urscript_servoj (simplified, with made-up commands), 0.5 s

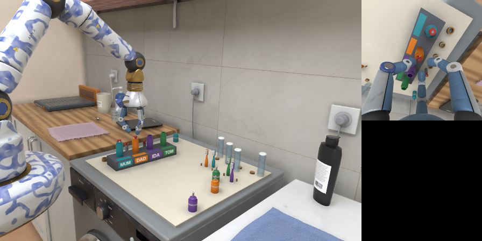R joints -32 35 -29 98 20 54 -87, 525 85 132, -2 0 -100, 15 99 0, 28, tips 0 -22 147, 19 11 146, -19 11 147. Torso joints 585. Base. Camera -28 -754 441, 66 70 -26, 73 -68 3
servoj([-0.5585, 0.6033, -0.5109, 1.7186, 0.3553, 0.9352, -1.5168])
rq_move(206)
set_thumb([0.000, -0.022, 0.147])
set_index([0.019, 0.011, 0.146])
set_middle([-0.019, 0.011, 0.147])
set_torso([0.585])
set_base([0.000, 0.000, 0.0000])

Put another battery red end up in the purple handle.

servoj([-0.6461, 0.7135, -0.4616, 1.6021, 0.3766, 0.9268, -1.3397])
rq_move(205)
set_thumb([0.000, -0.021, 0.147])
set_base([0.000, 0.000, 0.0002])
